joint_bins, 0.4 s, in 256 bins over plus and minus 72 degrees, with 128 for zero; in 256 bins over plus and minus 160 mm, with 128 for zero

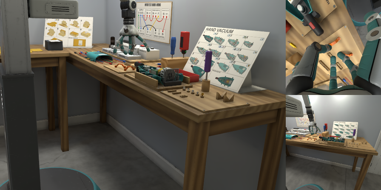R joints -14 40 117 -14 25 -66, 502 82 960, 1 -10 -99, -3 99 -10, 25, tips 0 -21 147, 102 -33 135, 12 16 147, -12 16 146, -103 -33 134. Torso joints 856. Base. Camera -216 -1405 1179, 46 84 -27, 88 -47 4

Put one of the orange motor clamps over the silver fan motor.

128 133 126 126 125 130 39 128 128 128 132 127 126 128 128 128 128 128 128 126 128 127 128 128 128 128
